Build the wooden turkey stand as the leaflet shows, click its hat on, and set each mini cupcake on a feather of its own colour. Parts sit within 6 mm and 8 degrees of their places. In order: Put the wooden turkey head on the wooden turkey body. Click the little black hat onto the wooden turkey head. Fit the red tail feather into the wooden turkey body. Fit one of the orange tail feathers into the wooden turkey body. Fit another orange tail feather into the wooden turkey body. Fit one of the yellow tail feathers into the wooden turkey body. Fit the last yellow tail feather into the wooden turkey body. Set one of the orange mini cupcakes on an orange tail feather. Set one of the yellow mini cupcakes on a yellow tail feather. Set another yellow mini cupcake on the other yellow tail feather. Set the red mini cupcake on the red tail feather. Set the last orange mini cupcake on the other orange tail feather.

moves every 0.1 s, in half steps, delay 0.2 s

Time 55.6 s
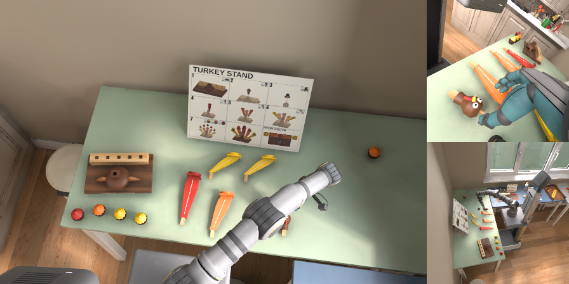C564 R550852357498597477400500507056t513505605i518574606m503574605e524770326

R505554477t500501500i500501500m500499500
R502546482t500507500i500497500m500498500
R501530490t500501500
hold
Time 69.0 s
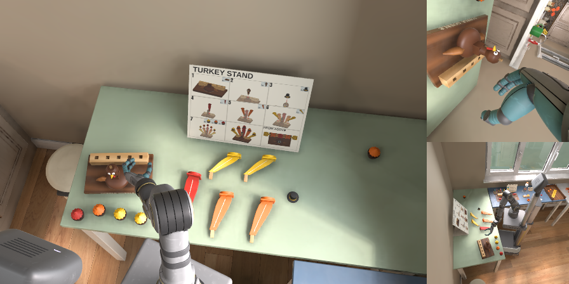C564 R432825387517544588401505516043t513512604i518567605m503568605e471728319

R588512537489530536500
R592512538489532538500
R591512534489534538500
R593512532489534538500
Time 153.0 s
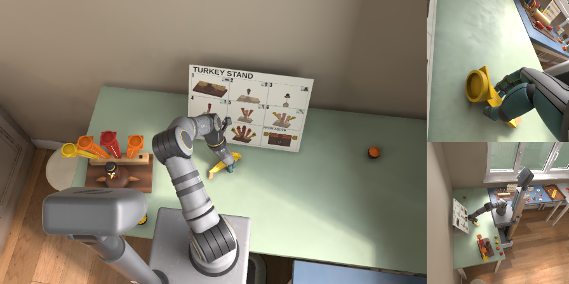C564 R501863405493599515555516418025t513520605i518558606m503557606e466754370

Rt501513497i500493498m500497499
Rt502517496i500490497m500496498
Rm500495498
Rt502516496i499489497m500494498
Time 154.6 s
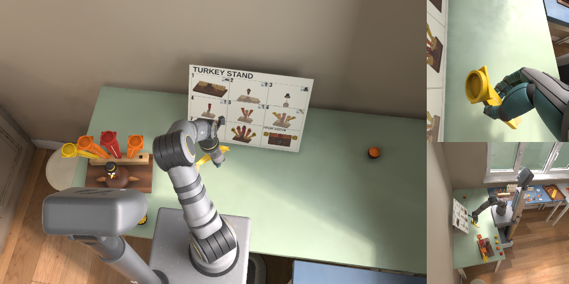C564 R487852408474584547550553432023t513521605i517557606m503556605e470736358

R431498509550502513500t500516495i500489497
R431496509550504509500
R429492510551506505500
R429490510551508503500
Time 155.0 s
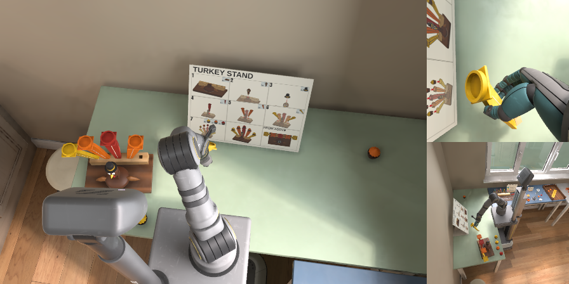C564 R475852411468566568544574449023t512521604i517557606m503556605e474732355

R429486510550508499500
R428482508550508495500
R428476504549510489500
R431468497548512485500
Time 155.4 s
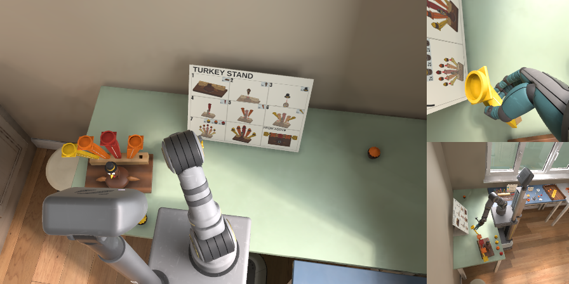C564 R462849413472542587543586472023t512521604i517557606m503556605e473733356

R431458485546512482500
R432450475543514476500
R430442459541514472500
R427444451536514469500
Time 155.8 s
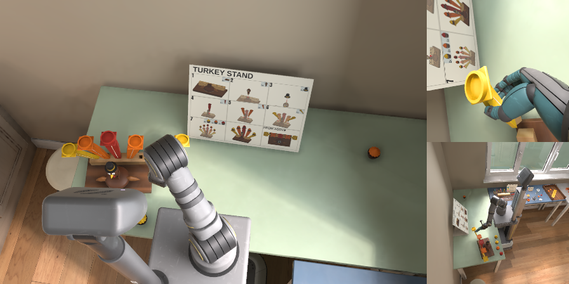C564 R452843412480523595549586489023t512521604i517557606m503556605e462736352

R429468465527512472500
R436498490517508479500
R456512506
R477512509505502495500
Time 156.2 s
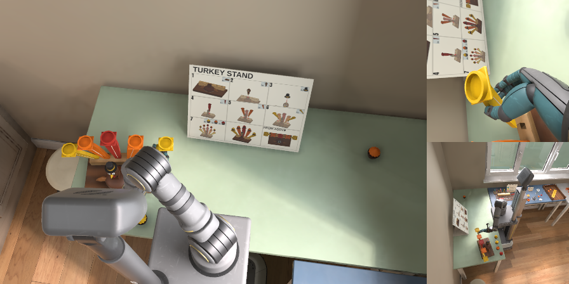C564 R439836406490508599563578500023t512521604i517557606m503556605e452740348

hold
R500500502t502516496
hold
hold
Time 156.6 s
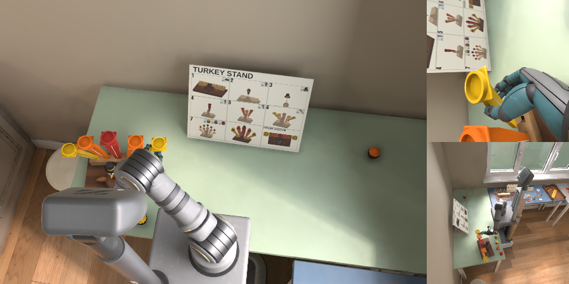C564 R438837407491507599564577501023t512521604i517557606m503556605e449743349

hold
hold
R504498501
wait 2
R502500502
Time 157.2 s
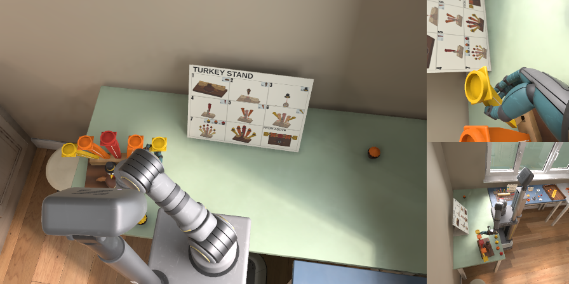C564 R438837407490507599564577501023t512521604i517557606m503556605e449743349

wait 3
R500500500
R498504500498500500500
R494508501
R494510501
R494510501
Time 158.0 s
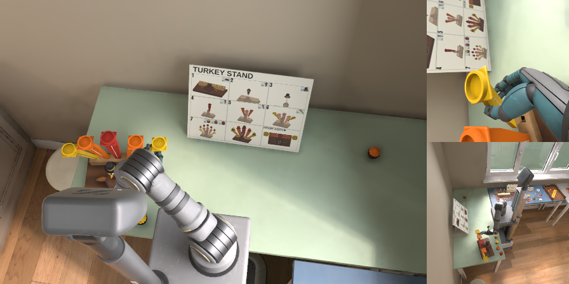C564 R437838407491507599564577501023t512521604i517557606m503556605e449743349

R496508501
R498506500
R500506500
R502504500
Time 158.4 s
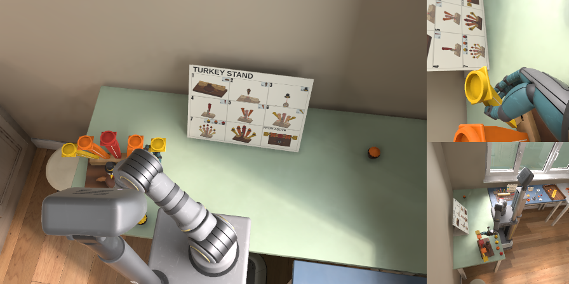C564 R436840407491507599564577500023t512521604i517557606m503556605e448745349

R502504500
R502504500
R502504502
R502506502
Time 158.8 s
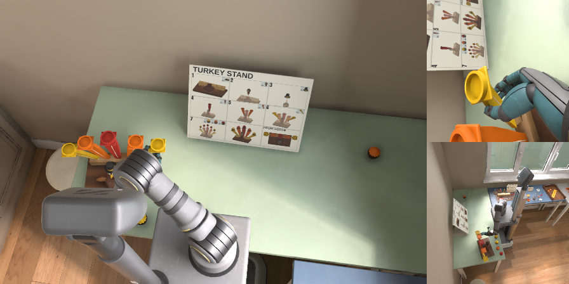C564 R436840407491507599564577500023t512521604i517557606m503556605e448746349

R502508502
R502510500
R500512500e490510497
R500512500
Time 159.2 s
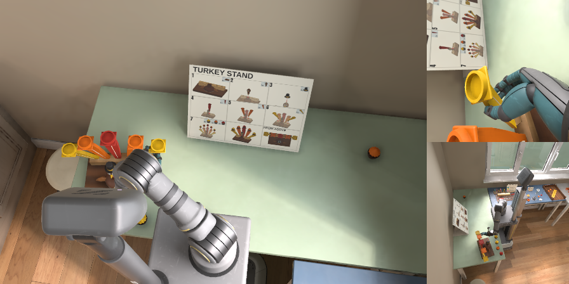C564 R436842407491507599564577500023t512521604i517557606m503556605e447747350

R500514500
R502514502
R502514502
R502512502
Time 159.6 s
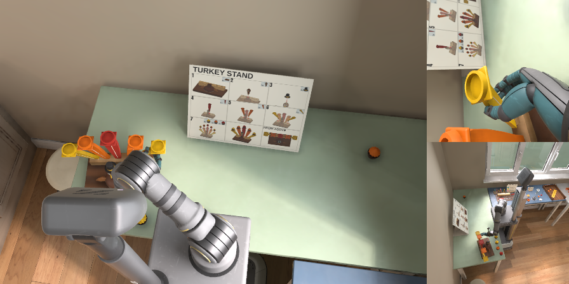C564 R436844407490507599564577500023t512521604i517557606m503556605e446749350

R502512500
R502512500
hold
hold
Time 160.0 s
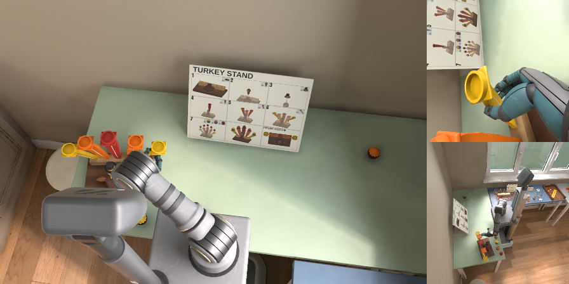C564 R436846407491507599564577500023t512521604i517557606m503556605e445750350

hold
Rt501511498i500492498m501496499
Rt500503500i500498500m500499500
Rt500499500i500501500m500501500
Rt500499500i500502500m500502500
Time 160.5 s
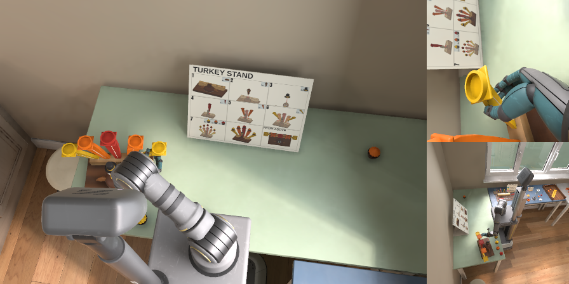C564 R436847407491507599564577500023t513521605i518557606m503556605e444751350

Rt500499500i500502500m500502500
Rt500498500i500502500m500503500
Rt500494500i500506500m500507500
Ri500506500
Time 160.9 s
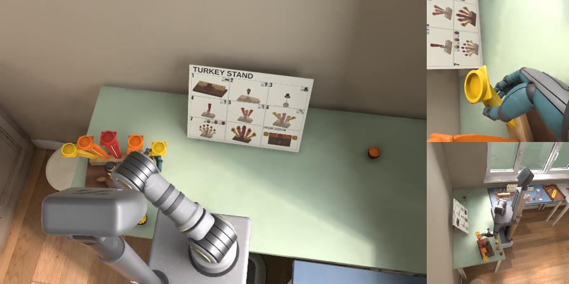C564 R436847407490508599564577500027t513519605i518559606m503558606e444751350

hold
hold
hold
hold
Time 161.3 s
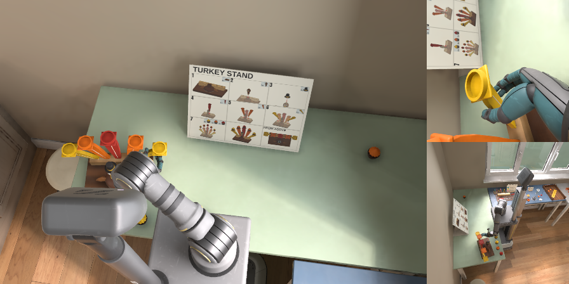C564 R436847407490507599564577500039t513513605i518565606m503565606e444751350

R503500496
R504496471
R511490446
R526478424500506498500
R548466425497514496500t500498500i500502500m500502500
R577450455497524492500t500493500i500507500m500508500
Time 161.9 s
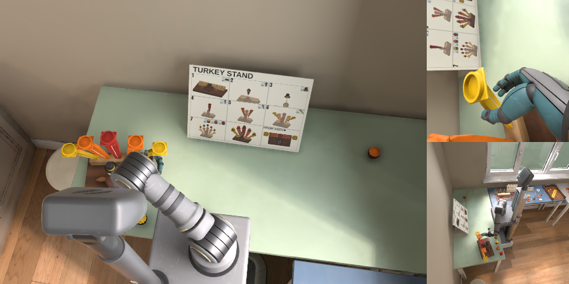C564 R437846402490508599564577500039t513513605i518565606m503565606e444749348

R600442493497534490500t500491500i500509500m500509500
R618442522494538487500
R626448536492538485500
R632460539490536483500
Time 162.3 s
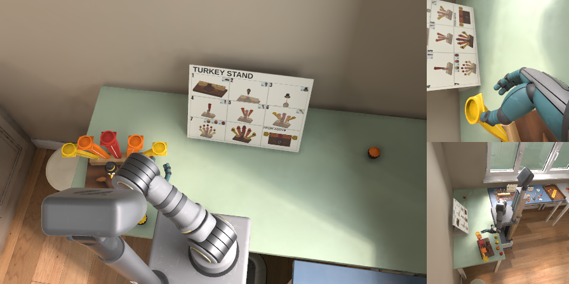C564 R449839395504509599566574490053t513507605i518572606m503572606e450741347

R636470536488532483500
R640482534484528484500
R641490531482524484500
R643498531479520483500
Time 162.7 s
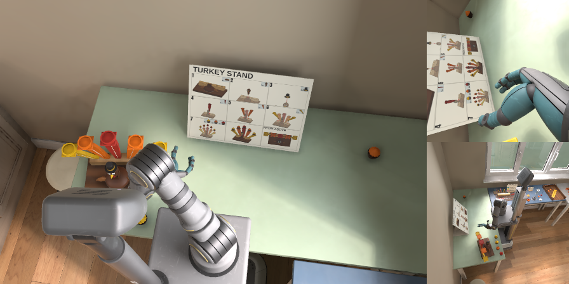C564 R471832401524514596569567473057t513504605i518574606m503574606e460735350

R643502529478516483500
R645506527476512483500
R645510525474510483500
R644514523474506483500
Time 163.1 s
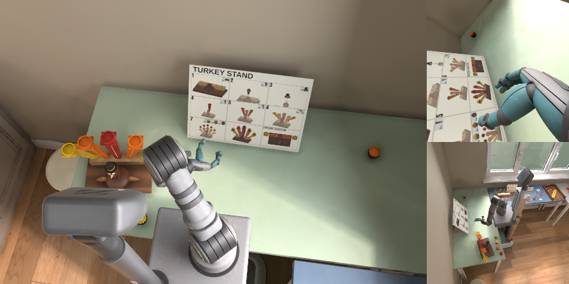C564 R497832406537523590571555457058t513504605i518574606m503574606e467735355

R644516521474504485500e535520538
R644518519474502485500
R644518517474500485500
R645518515476498485500
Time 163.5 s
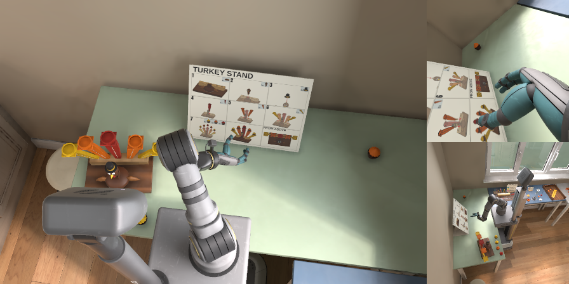C564 R517835410541531585574543448058t513504605i518574606m503574606e473737361

R645518511476496485500
R646518507478496487500
R646518503480494487500
R647518498482492488500
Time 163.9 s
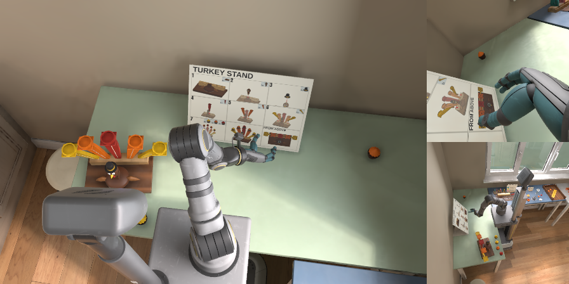C564 R541838412544540581578529444058t513504605i518574606m503574606e481743368

R647520494484490488500
R646520490484490488500
R645522485486488488500
R643522481488488489500
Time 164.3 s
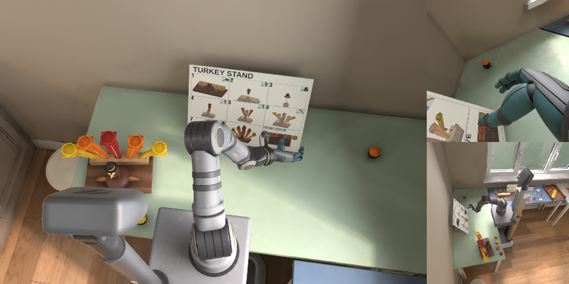C564 R565842412543545578582518445058t513504605i518574606m503574606e491750374

R642524475492488489500
R641526469495488491500e599556501
R641526465497488490500e602560492
R638528461497488492500e605562482
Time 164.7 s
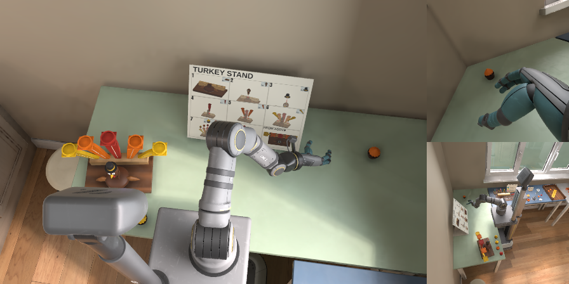C564 R588845409541547578586509450058t513504605i518574606m503574606e507759376

R638530463499488492500e605566472
R637534469499488492500e606574462
R635538480501488492500e599584454
R615540503501490494500e581590457
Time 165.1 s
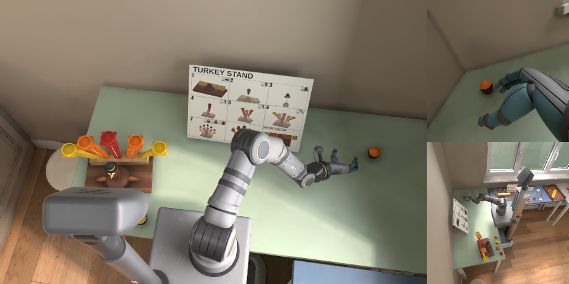C564 R613851402538547580590503456058t513504605i518574606m503574606e523769372

R591538520501492496500
R554526523
hold
hold
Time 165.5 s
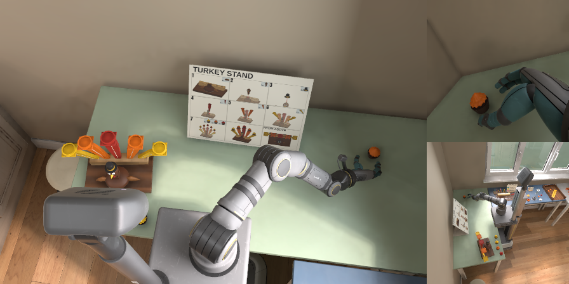C564 R630857403535546582592500461058t513504605i518574606m503574606e535782366

R501500504
hold
hold
hold
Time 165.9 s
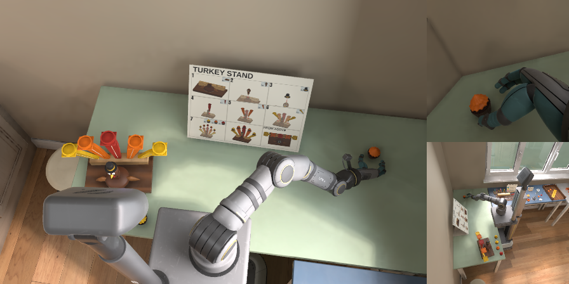C564 R631858404535545582592500461058t513504605i518574606m503574606e535784365

hold
hold
R498498500
hold
hold
R498500500
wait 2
R513512520
R525522539t500501500m500498500
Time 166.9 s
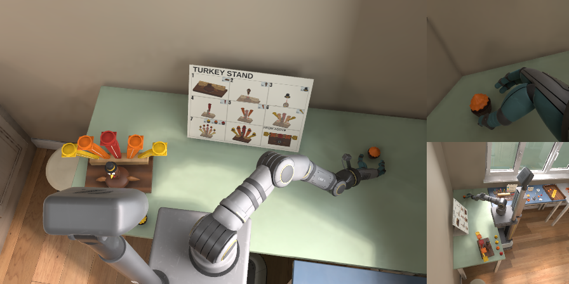C564 R630858404535545582592500461058t513504605i518574606m503574606e535783366

R531530550t500500499i500501500m500499500
R527530549t500500499
R517520534t500502500i500498500m500499500
R507512519i500500499
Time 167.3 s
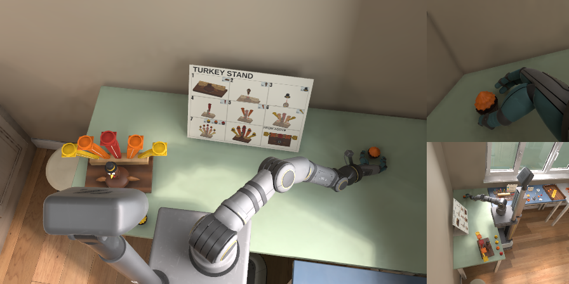C564 R635862411535545582592500461057t513505604i518575606m503573606e537792363

hold
Rt500504500i500496500m500497500
Rt500505500i500490500m500495500
Ri500489500m500495499
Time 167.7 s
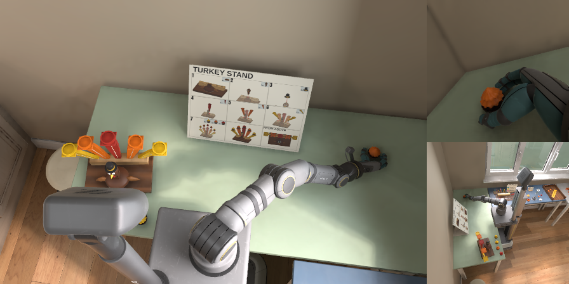C564 R635863413535545582592500461052t513507605i518573605m503571606e537796361

Rt500505500i500495500m500495500
R500498500t500504500i500497500m500495500
Rt500504500
Rt500501500m500499500
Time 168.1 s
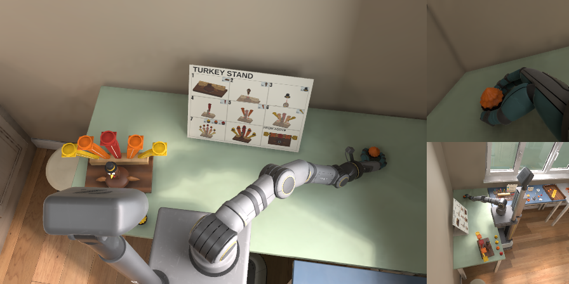C564 R635863413535545582592500461040t513513605i518565605m503565606e537796361

Ri500498500
Rt500501500m500499500
Ri500498500
hold
hold
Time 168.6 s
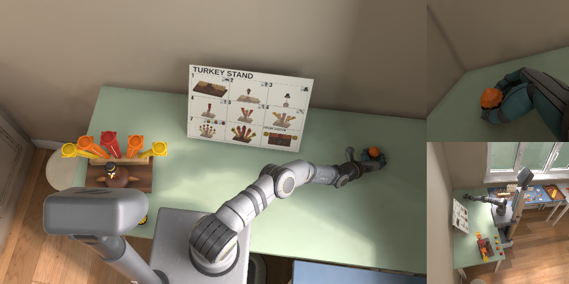C564 R636863413535545582592500461037t513513605i518562605m503564606e537796361

R498474500t500502500i500498500
R498444500
R498410502m500499500
R498388502
R499376504e482392517
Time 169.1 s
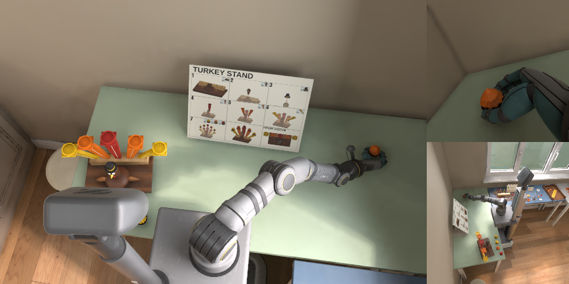C564 R635857413535545582592500461036t513514605i518561605m503563606e537789364

R497372504m500499500
R497370504
R497370504
R499370504
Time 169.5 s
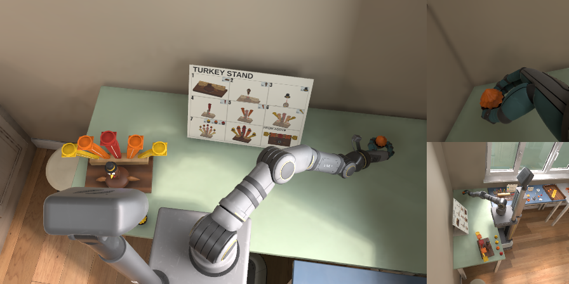C564 R635836414535545582592500461035t513514605i518561605m503563606e534771365

R499372504i500499500
R498380502
R498396500
R498430500
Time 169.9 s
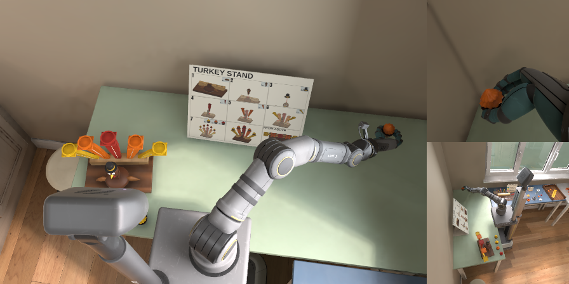C564 R635816414535545582592500461035t513514605i518561606m503562606e531756362

R500462500t500502500
hold
Rm500499500
Ri500498500
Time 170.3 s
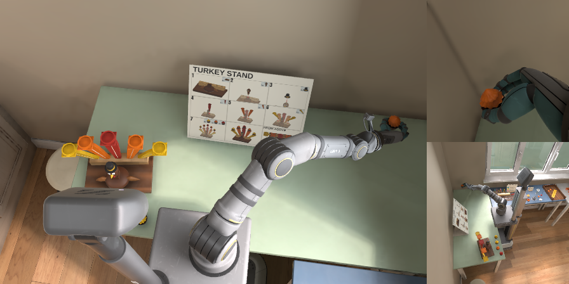C564 R635807414535545582592500461035t513515605i518561606m503562606e530751360

hold
B499502501
Rt500502500m500499500 B498507505
B495515510
B492523516
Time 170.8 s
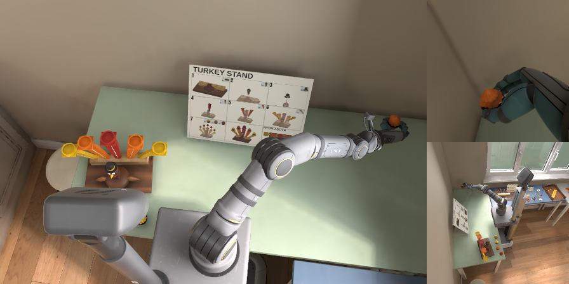C564 R633807415534545582592500461033t513515605i518560606m503562606e528751359

Rm500498500 B489531522
Ri500498500 B487538528
B485545532
Rt500502499m500499499 B482551536
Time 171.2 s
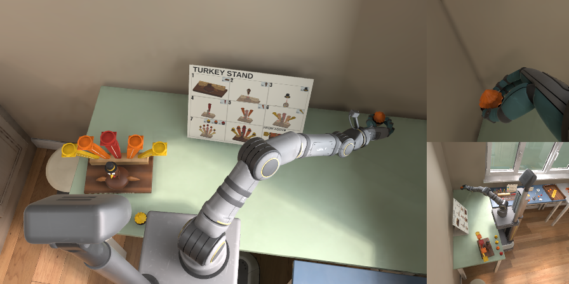C564 R614807420529545584594500467032t513515605i518560606m503561606e513751359

Rm500499499 B480556540
B478560544
Rt500502500 B477564546
B475567548
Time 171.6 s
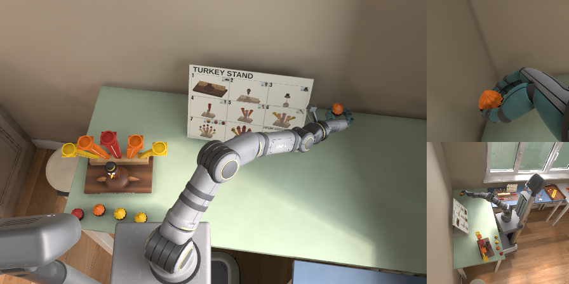C564 R582807427521545587597500476031t513516604i518559606m503560605e483751356

B474569550
B474570551
B474570551
B475569550
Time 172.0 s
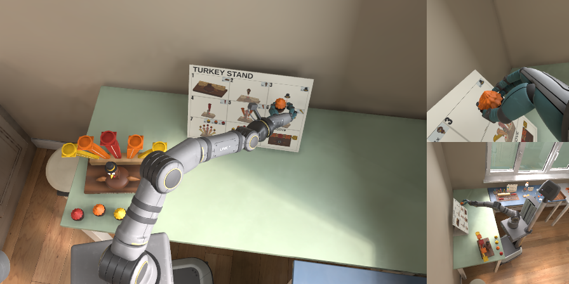C564 R528807431507545589600500492031t513516604i518559606m503560605e446751347

B475567548
Rt500502500 B476564546
B477561544
B480556541
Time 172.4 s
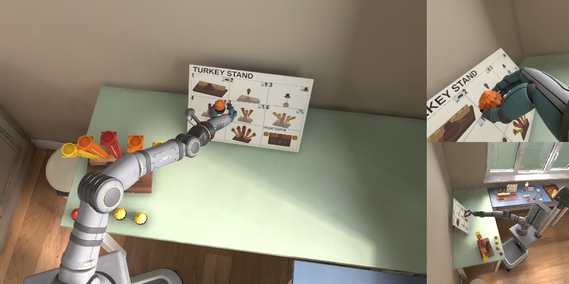C564 R481807428495545589600500506031t513516605i518559606m503560605e411751332

B482551537
B484545533
B486539528
B489532523
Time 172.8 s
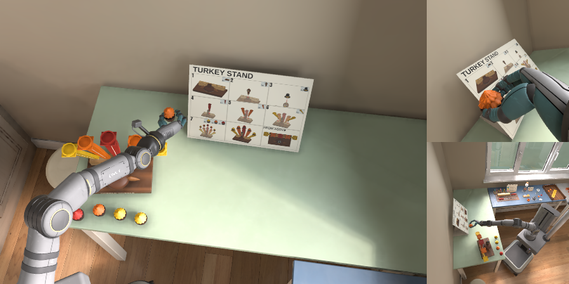C564 R448807422486545588599500515031t513516605i518559606m503560605e386751318

B492524517
B495516511
B498508506
hold
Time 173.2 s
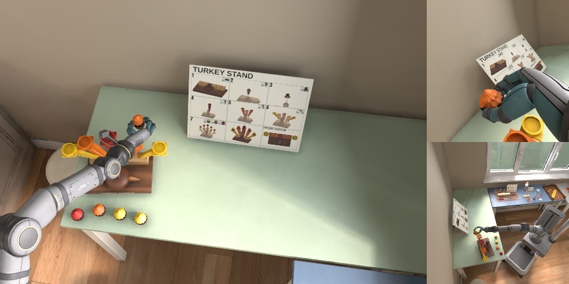C564 R427807416481545587598500522031t513516605i518559606m503560605e374751310

hold
hold
hold
hold
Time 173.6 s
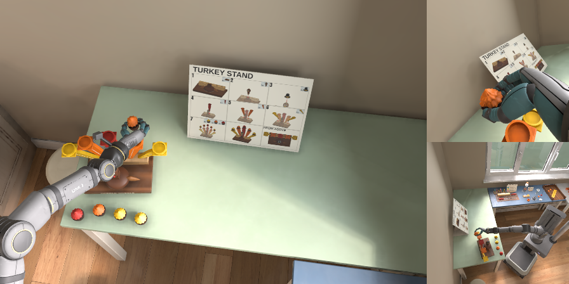C564 R427807416480545587598500522031t513516605i518559606m503560605e374751310

hold
hold
hold
R498510472494502497500
R496520442489504493500
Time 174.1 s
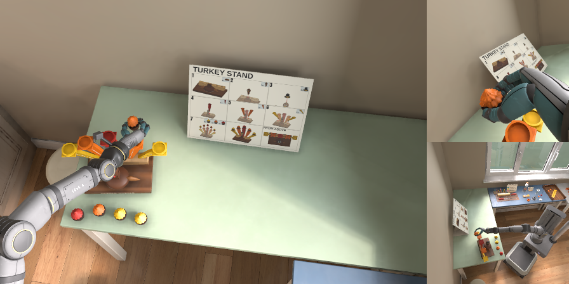C564 R427807416480545587598500522031t513516605i518559606m503560605e374751310

R497526404494506497500
R499528389502508500500
R496530414506508503500
R492532453507506505500
